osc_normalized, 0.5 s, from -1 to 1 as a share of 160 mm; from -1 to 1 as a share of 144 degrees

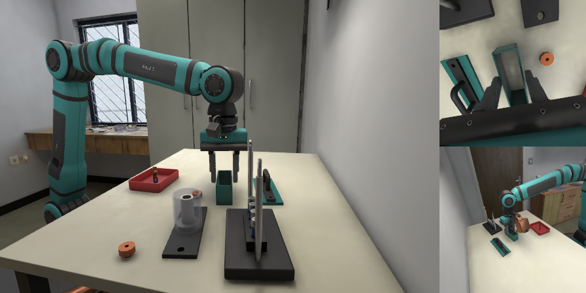R 770 -58 891, 0 0 -100, -94 -33 0, 43. Camera 961 -565 1090, -36 91 -22, 93 36 -2

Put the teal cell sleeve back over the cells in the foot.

[-0.010, -0.024, 0.170, 0.000, 0.000, 0.000, 0.38]
